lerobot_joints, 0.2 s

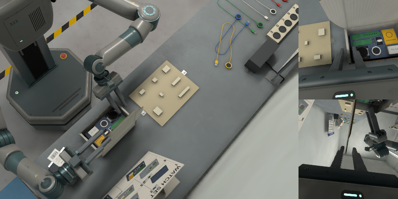R joints 60 27 -26 66 -54 80 115, 736 -123 225, -1 100 0, -100 -1 -2, 30. L joints 86 24 -85 116 -128 95 89, 651 51 52, 58 1 -82, 1 -100 0, 30. Torso joints 608. Base. Camera 1005 -297 1395, -20 32 -93, 72 69 8
{"right_j1.pos": 60.5, "right_j2.pos": 27.0, "right_j3.pos": -26.4, "right_j4.pos": 66.1, "right_j5.pos": -54.0, "right_j6.pos": 80.1, "right_j7.pos": 115.3, "right_grip.pos": 23, "left_j1.pos": 85.6, "left_j2.pos": 24.3, "left_j3.pos": -85.0, "left_j4.pos": 116.1, "left_j5.pos": -127.8, "left_j6.pos": 95.0, "left_j7.pos": 89.0, "left_grip.pos": 24, "t1.pos": 608.4, "forward.pos": 0.0, "left.pos": 0.0, "turn_left.pos": 0.0}

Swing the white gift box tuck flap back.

{"right_j1.pos": 60.5, "right_j2.pos": 27.0, "right_j3.pos": -26.4, "right_j4.pos": 66.1, "right_j5.pos": -54.0, "right_j6.pos": 80.1, "right_j7.pos": 115.3, "right_grip.pos": 23, "left_j1.pos": 85.6, "left_j2.pos": 24.3, "left_j3.pos": -84.9, "left_j4.pos": 116.0, "left_j5.pos": -127.8, "left_j6.pos": 95.0, "left_j7.pos": 89.0, "left_grip.pos": 24, "t1.pos": 608.4, "forward.pos": 0.0, "left.pos": 0.0, "turn_left.pos": 0.0}
